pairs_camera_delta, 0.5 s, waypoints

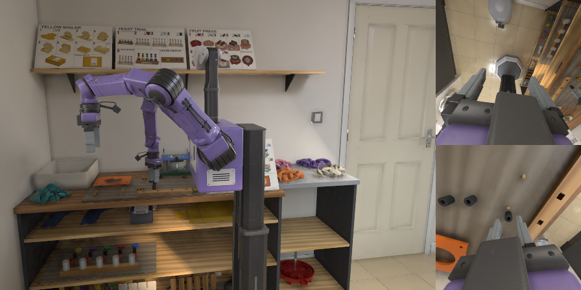R -350 188 1801, 1 98 18, 71 12 -69, 33. L -447 5 1177, 0 98 17, -18 -17 97, 94. Base. Camera 1417, 0 -98 -17

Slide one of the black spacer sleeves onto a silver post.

R: position x=-1 y=+40 z=+6 rotation rx=-0.4 ry=+0.6 rz=+0.6 | L: position x=+0 y=+0 z=+1 | base forward=+0 left=+0 turn_left=+0.0
